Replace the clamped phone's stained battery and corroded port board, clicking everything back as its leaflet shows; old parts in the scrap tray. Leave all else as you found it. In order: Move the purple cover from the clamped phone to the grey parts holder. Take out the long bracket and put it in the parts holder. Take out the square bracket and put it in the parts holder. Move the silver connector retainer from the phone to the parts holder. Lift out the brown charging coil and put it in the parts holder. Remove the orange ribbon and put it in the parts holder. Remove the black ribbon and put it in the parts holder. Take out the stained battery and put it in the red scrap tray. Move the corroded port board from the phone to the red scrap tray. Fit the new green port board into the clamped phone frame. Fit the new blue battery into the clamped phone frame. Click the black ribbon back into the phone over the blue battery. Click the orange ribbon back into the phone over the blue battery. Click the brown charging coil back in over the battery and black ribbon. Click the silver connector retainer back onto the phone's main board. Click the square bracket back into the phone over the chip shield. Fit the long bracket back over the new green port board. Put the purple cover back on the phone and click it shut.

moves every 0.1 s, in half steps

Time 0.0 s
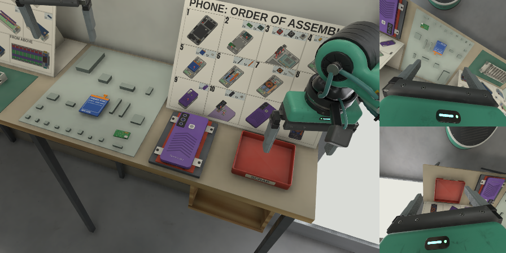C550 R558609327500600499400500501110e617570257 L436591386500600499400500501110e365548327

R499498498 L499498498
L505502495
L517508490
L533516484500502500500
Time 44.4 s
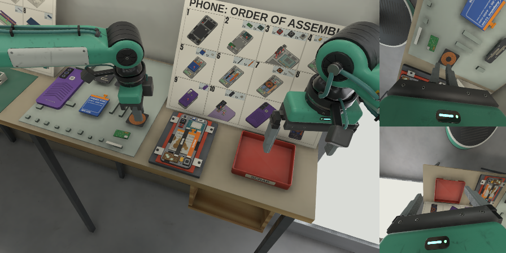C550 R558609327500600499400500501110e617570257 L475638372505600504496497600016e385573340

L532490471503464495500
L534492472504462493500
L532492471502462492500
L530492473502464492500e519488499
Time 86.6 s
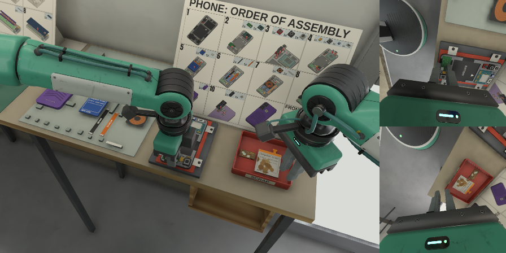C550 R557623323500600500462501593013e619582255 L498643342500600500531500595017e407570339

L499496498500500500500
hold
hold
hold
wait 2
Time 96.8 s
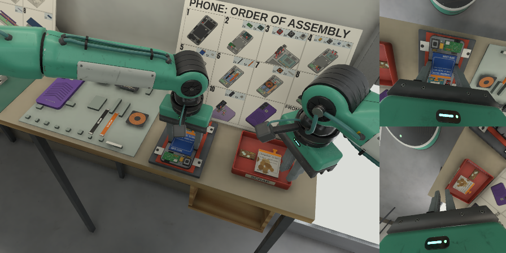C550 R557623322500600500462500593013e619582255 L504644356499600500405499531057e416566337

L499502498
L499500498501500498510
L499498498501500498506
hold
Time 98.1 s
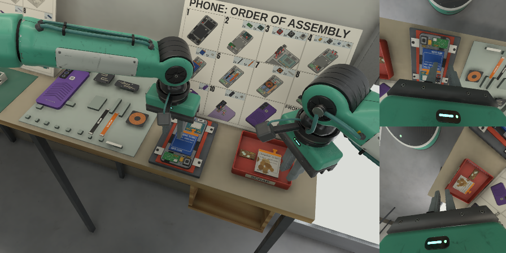C550 R557623322500600500462500593013e619582255 L495637359500600500405500531019e406561337

L411494524e425494503
L409500526e425498501
L411502526e426504499
L412504527e429504496
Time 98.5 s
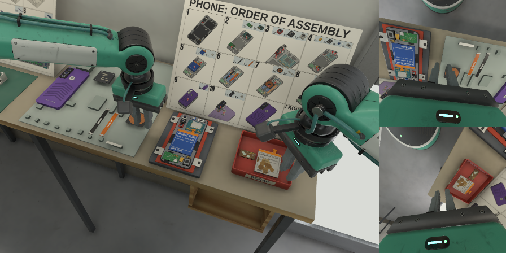C550 R557623322500600500462500593013e619582255 L475637365500600500405500531019e389560337

L409508526500498500500
L411512524
L413514525
L424516522e445510490
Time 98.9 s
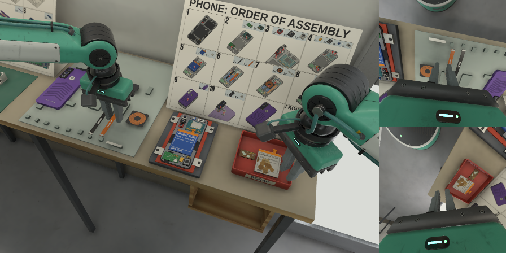C550 R557623322500600500462500593013e619582255 L456640371500600500405500530019e373563336

L438516517e459508491
L458516512e472510495
L474516506
L487510501
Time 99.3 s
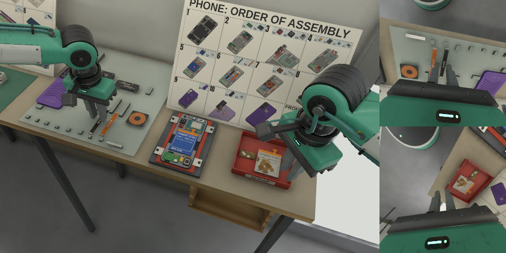C550 R557623322500600500462500593013e619582255 L446644374500600500405500530019e366564334

L494504498500500500500
hold
hold
hold
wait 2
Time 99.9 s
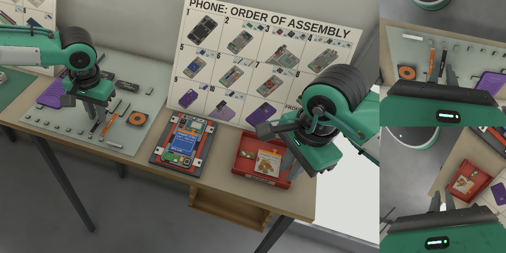C550 R557623322500600500462500593013e619582255 L446645374500600500405500530019e365565334

L500506500
L502512501
L500512500
L498510499
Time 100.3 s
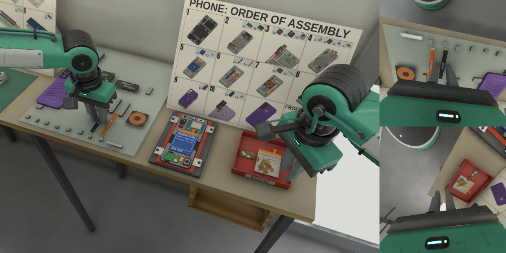C550 R557623322500600500462500593013e619582255 L446647374500600500405500530019e366566335

L499506498
L499502498
L499500498
L499500498500500500482
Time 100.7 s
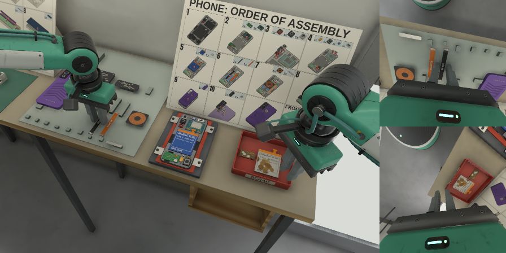C550 R557623322500600500462500593013e619582255 L446648374500600500405500530015e366567335

hold
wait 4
L498494499
L499486498
L508474494
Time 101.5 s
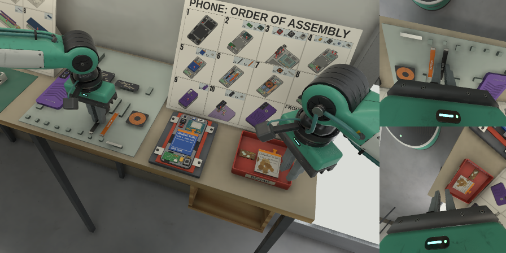C550 R557623323500600500462501593013e619582255 L446647374500600500405500530010e366566335

L521470491
L539470483e534482505
L557472478e547484508
L573474473e559490511
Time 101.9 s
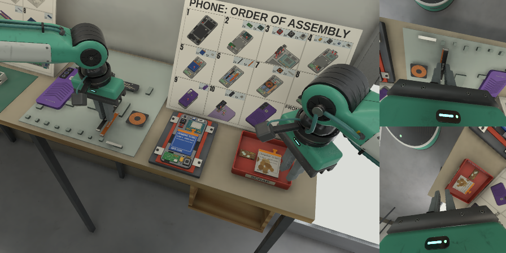C550 R557623322500600500462500593013e619582255 L455640371500600500405500530010e372562335

L580480471e567492511
L582486470501498498500e572494510
L584488470e572498508
L584490470e577500505
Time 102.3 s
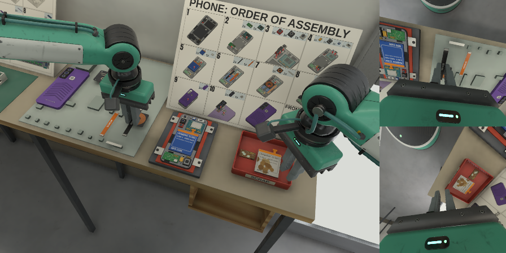C550 R557623322500600500462501593013e619582255 L473637366500600500404500529010e387560337

L585494468e578502504
L585498468e580506502
L582500470e577510499
L571504473500498500500e571510496
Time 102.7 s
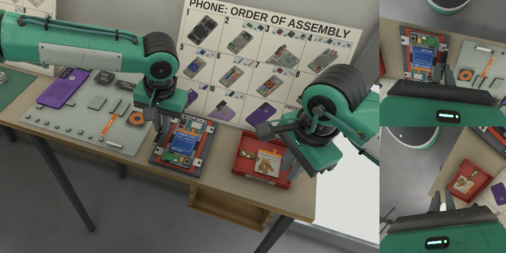C550 R557623322500600500462501593013e619581255 L492637359500600500404500530010e404561337

L557508478
L539510485
L523510490
L510506494501500498500
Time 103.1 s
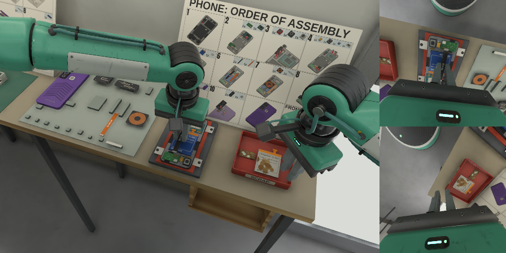C550 R557623322500600500462500593013e619581255 L502639356499600499404500529010e413563337

L501504496
hold
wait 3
L498498499
hold
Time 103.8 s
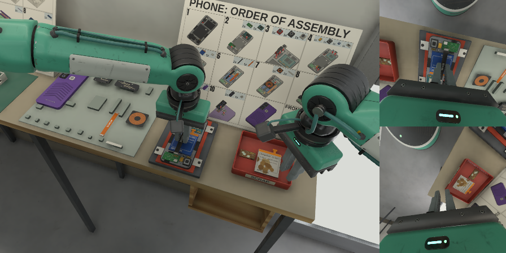C550 R557623322500600500462500593013e619582255 L502640356500600500404500529010e413563337

hold
hold
L500504500500502500500
L502512501500504500500
L500512500
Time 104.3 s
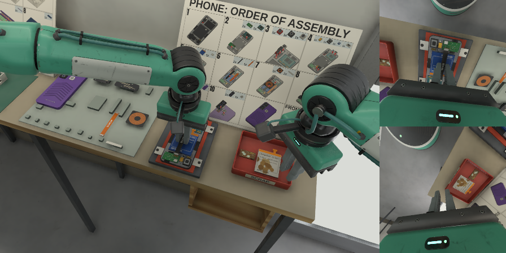C550 R557623322500600500462500593013e619582255 L503642356500600499405500530010e414565337

L498506499502502499500
L499502498
L499500498500500500510
L499500498500500500506
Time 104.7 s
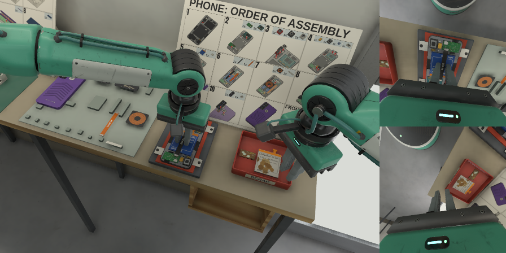C550 R557623322500600500462500593013e619582255 L503643356500600500405500531019e414565337

L498500499500500500500
hold
L496498499
L497494497
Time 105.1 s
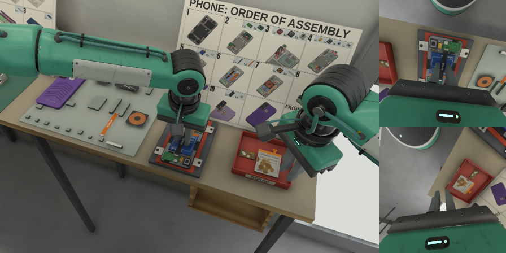C550 R557623322500600500462500593013e619582255 L503643356500600500405500531016e414565337

L499488498
L499488498
L499494498498500499500
hold
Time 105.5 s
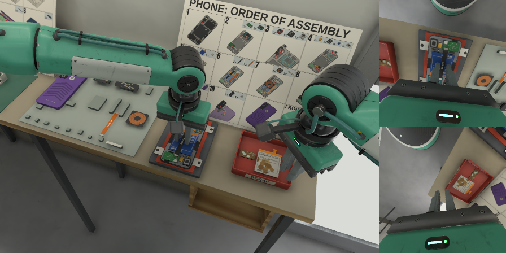C550 R557623322500600500462500593013e619582255 L503641356500600499405500531016e414565337

hold
hold
L499498498502500501491
hold
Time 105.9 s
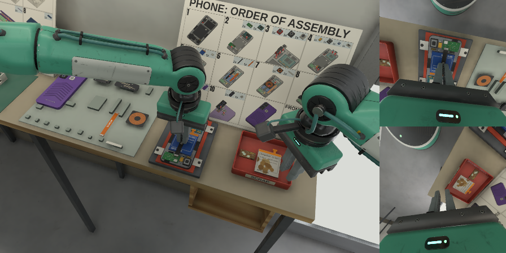C550 R557623322500600500462500593013e619582255 L503641356500600500405500531004e414565337

L499498498500500500500
hold
L497500497
L497504497
L498508499
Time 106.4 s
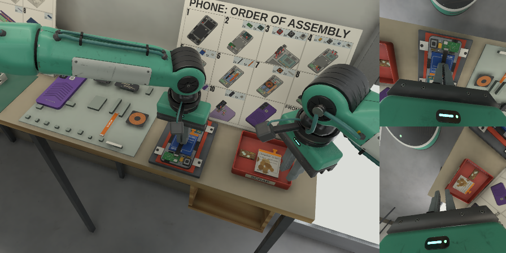C550 R557623322500600500462500593013e619582255 L503642356500600499405500531004e414565337

L498510499
L499512498
L499516498e506506500
L499520498
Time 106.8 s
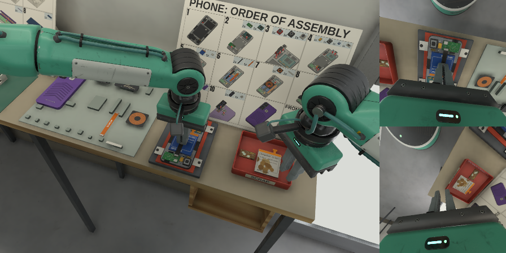C550 R557623322500600500462500593013e619582255 L503643356500600500405500531004e414565337

hold
hold
L499510498
L499500498
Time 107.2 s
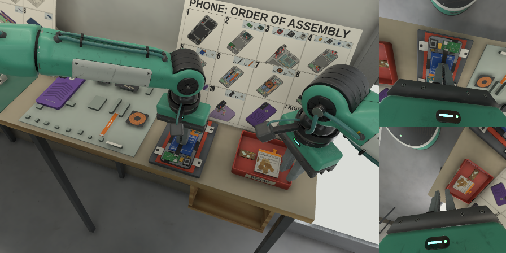C550 R557623322500600500462500593013e619582255 L503643356500600500405500531004e414565337

L499492498
L498482499
L487472501
L472470505500500500515
